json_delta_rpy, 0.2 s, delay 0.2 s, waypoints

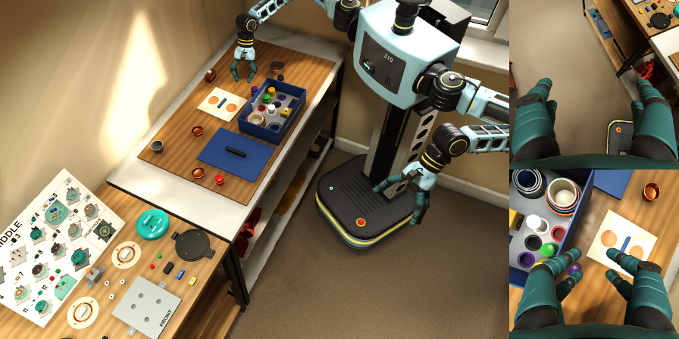R 418 -440 141, 32 26 -91, 80 -59 12, 33, tips 19 -25 131, 19 25 131, -19 25 132, -19 -25 131. L 403 416 312, 61 5 -79, 9 -100 0, 112, tips 19 66 131, 19 -66 131, -19 -66 131, -19 66 131. Base. Camera 967 734 1316, -24 -52 -82, -85 51 -7

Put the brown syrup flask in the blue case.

{"right": {"position": {"x": 32.4, "y": -101.2, "z": -10.0}, "rotation": {"roll": -12.4, "pitch": 3.8, "yaw": -15.5}, "thumb": {"thumb_x": 0.0, "thumb_y": -0.1, "thumb_z": 0.0}, "index": {"index_x": 0.0, "index_y": 0.6, "index_z": 0.0}, "middle": {"middle_x": 0.0, "middle_y": -0.4, "middle_z": -0.1}, "ring": {"ring_x": 0.0, "ring_y": 0.3, "ring_z": -0.1}}, "left": {"position": {"x": 0.8, "y": 1.0, "z": -1.1}, "rotation": {"roll": 0.0, "pitch": 0.2, "yaw": -0.2}}, "base": {"forward": -0.1, "left": -0.1, "turn_left": 0.0}}
